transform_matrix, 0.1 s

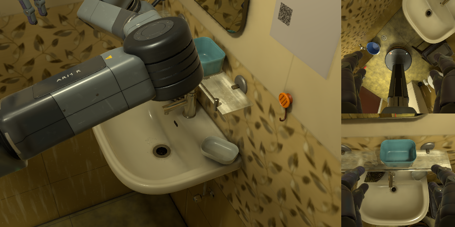R 752 -342 1248, 47 -44 -76, -69 -72 -1, 146, tips 22 -83 176, 22 83 176, -22 83 176, -22 -83 176. L 534 17 1397, 0 0 -100, 0 -100 0, 151, tips 22 88 176, 22 -88 176, -22 -88 176, -22 88 176. Camera -205 -673 1905, 70 24 -68, 34 -94 2
right matrix: 0.544 -0.693 0.473 0.752 -0.536 -0.721 -0.439 -0.342 0.645 -0.015 -0.764 1.248; gripper: 0.146; thumb: 0.022 -0.083 0.176; index: 0.022 0.083 0.176; middle: -0.022 0.083 0.176; ring: -0.022 -0.083 0.176
left matrix: 1.000 0.001 0.000 0.534 0.001 -1.000 0.000 0.017 0.000 0.000 -1.000 1.397; gripper: 0.151; thumb: 0.022 0.088 0.176; index: 0.022 -0.088 0.176; middle: -0.022 -0.088 0.176; ring: -0.022 0.088 0.176

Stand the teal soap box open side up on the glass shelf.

done
